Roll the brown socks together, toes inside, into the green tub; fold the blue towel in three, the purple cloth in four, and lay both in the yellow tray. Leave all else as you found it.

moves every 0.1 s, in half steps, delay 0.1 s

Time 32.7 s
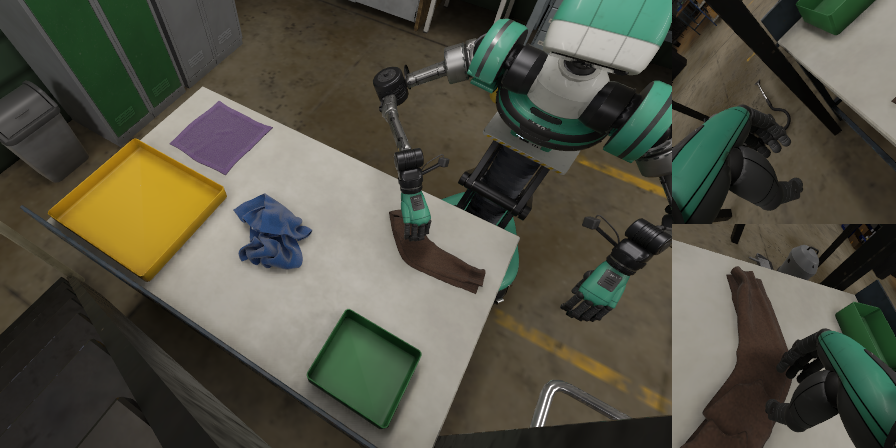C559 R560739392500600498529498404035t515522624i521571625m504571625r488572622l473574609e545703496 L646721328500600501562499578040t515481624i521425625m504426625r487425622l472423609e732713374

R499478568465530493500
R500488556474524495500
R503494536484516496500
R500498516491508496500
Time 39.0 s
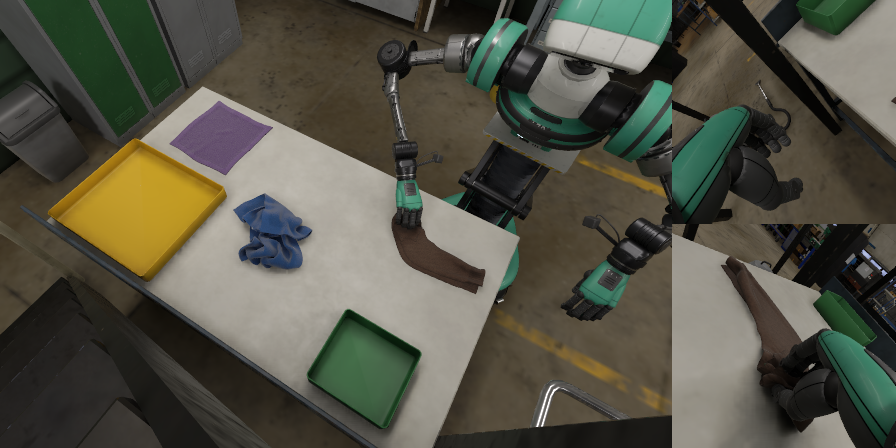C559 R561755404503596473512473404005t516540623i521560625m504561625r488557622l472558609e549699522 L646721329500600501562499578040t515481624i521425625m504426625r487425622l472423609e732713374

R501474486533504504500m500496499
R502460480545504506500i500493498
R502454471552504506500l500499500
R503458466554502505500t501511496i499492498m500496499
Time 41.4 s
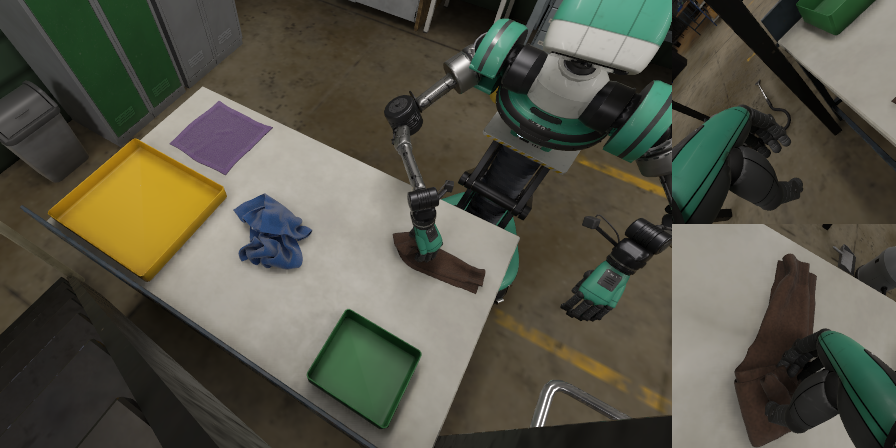C559 R564747381479594526565533432039t515519624i521574625m504574625r487574622l473576609e552704465 L646721329500600501562499578040t515481624i521425625m504426625r487425622l472423609e732713374

R501480495476474475500
R496468500475486473500e490504529
R490460511476506475500
R487458522478524478500
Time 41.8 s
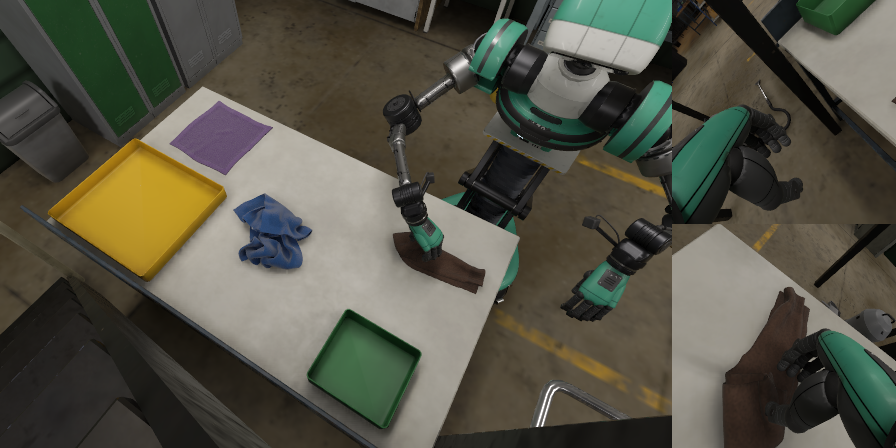C559 R565743379493600506581509442039t515519624i521574625m504574625r487574622l473576609e552706469 L646721328500600501562499578040t515481624i521425625m504426625r487425622l472423609e732713374

R490472529483540482500
R492486530486546488500
R495494531486550492500
R495494531487550494500
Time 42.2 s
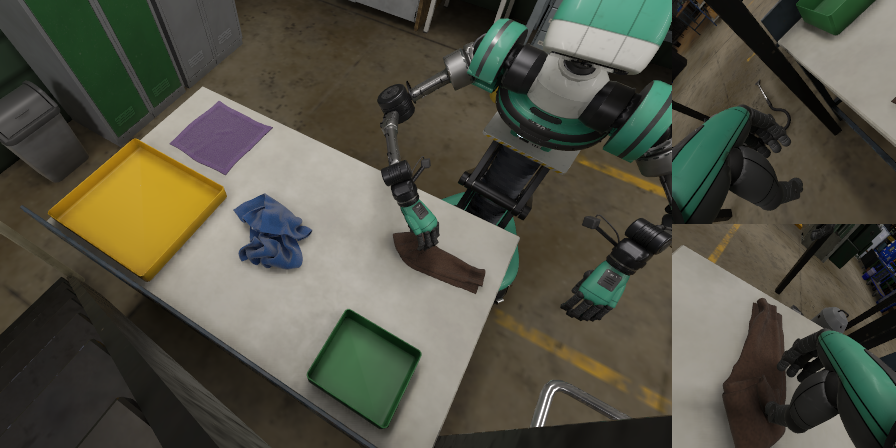C559 R563737383505600492565491425039t515519624i521574625m504574625r487574622l473576609e549709484 L646721329500600501562499578040t515481624i521425625m504426625r487425622l472423609e732713374

R496496533487550494500
R496496533487550494500
R498496532487548494500
R498496529489544493500
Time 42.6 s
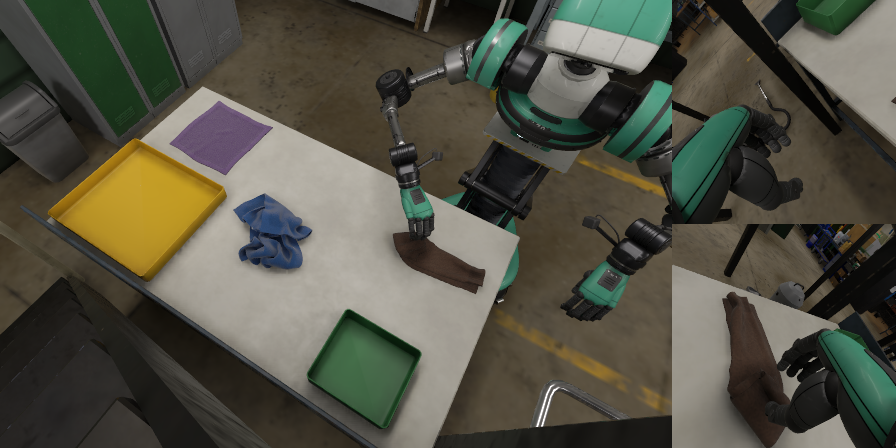C559 R562736389504598481534480408039t515519624i521574625m504574625r487574622l473576609e549709502 L646721329500600501562499578040t515481624i521425625m504426625r487425622l472423609e732713374

R499498522491534493500
R499498514495522496500
R499500505497510499500
hold
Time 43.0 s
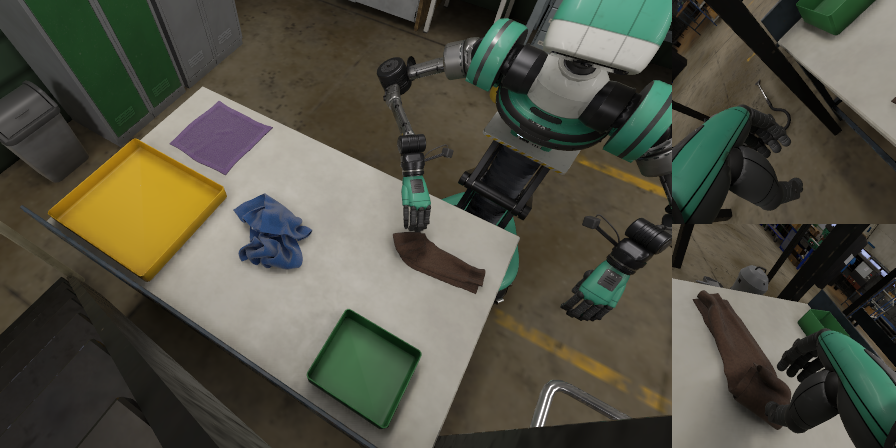C559 R562736394503596473510473404039t515519624i521574625m504574625r487574622l473576609e550707513 L646721329500600501562499578040t515481624i521425625m504426625r487425622l472423609e732713374

R500500500
hold
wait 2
R501516497500498500500t500499500i500502500m500501500r500502500l500502500
R502546492500494500500
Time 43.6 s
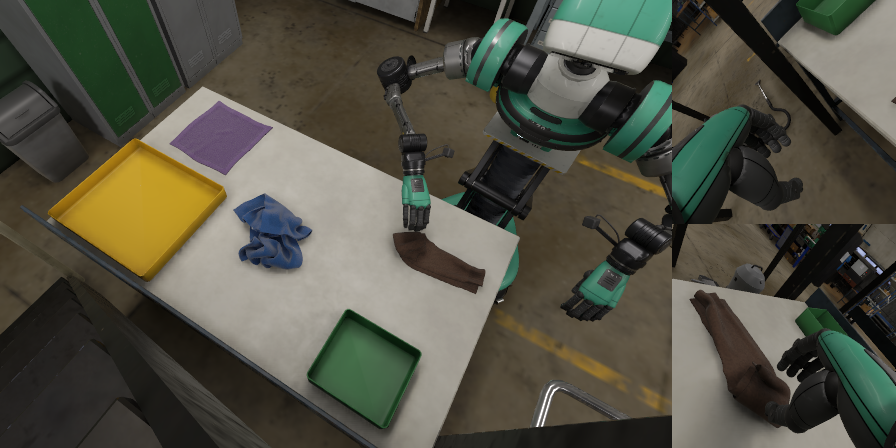C559 R562736394502596473509473404039t515519624i521574625m504574625r487574622l473576609e550707513 L646721329500600501562499578040t515481624i521425625m504426625r487425622l472423609e732713374

R503568489499488498500
R502568487499486498500m500501500
R501554490500490500500
R501540495
